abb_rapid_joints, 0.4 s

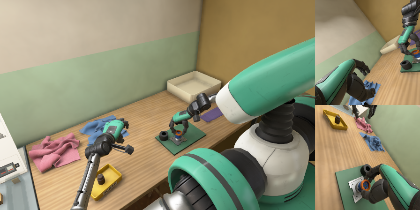R joints 99 51 -106 115 64 -43 33, 486 -80 866, 0 -1 -100, 75 67 -1, 28, tips 15 25 125, 23 68 125, 6 68 125, -10 43 56, -22 42 51. L joints 22 72 -21 117 97 -22 -28, 532 201 963, 43 -38 -81, -60 55 -58, 46, tips 15 -16 124, 24 -77 125, 6 -77 125, -10 -40 66, -22 -39 59. Torso joints 233. Base. Camera -84 403 1530, 71 -44 -55, -54 -84 -2
T_ROB_R: MoveAbsJ [98.9,51.5,-106.1,115.1,64.2,-43.2,32.9], vmax, fine, tool0;
T_ROB_R: g_MoveTo 27.8;
T_ROB_R: Set_thumb [14.8,25.3,124.6];
T_ROB_R: Set_index [23.3,68.2,125.1];
T_ROB_R: Set_middle [5.6,68.1,124.7];
T_ROB_R: Set_ring [-10.0,43.0,55.8];
T_ROB_R: Set_little [-22.0,42.1,50.7];
T_ROB_L: MoveAbsJ [22.3,71.5,-21.5,116.7,96.9,-22.3,-27.5], vmax, fine, tool0;
T_ROB_L: g_MoveTo 46.4;
T_ROB_L: Set_thumb [15.3,-15.9,124.1];
T_ROB_L: Set_index [23.9,-77.2,125.0];
T_ROB_L: Set_middle [5.9,-77.4,125.2];
T_ROB_L: Set_ring [-10.0,-40.1,65.7];
T_ROB_L: Set_little [-21.6,-39.3,59.3];
Set_torso [232.5];
Set_base [0.0,0.0,0.0];

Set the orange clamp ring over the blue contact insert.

T_ROB_R: MoveAbsJ [97.6,51.2,-106.4,114.5,62.7,-42.4,33.4], vmax, fine, tool0;
T_ROB_R: g_MoveTo 12.5;
T_ROB_R: Set_thumb [16.3,38.4,121.6];
T_ROB_R: Set_index [23.1,60.4,123.2];
T_ROB_R: Set_middle [6.0,62.7,122.6];
T_ROB_R: Set_ring [-10.1,43.2,55.7];
T_ROB_R: Set_little [-21.6,42.1,50.6];
T_ROB_L: g_MoveTo 46.5;
T_ROB_L: Set_thumb [15.2,-15.2,124.4];
T_ROB_L: Set_middle [5.9,-78.2,125.3];
T_ROB_L: Set_ring [-10.2,-40.1,65.6];
T_ROB_L: Set_little [-21.1,-39.4,59.4];
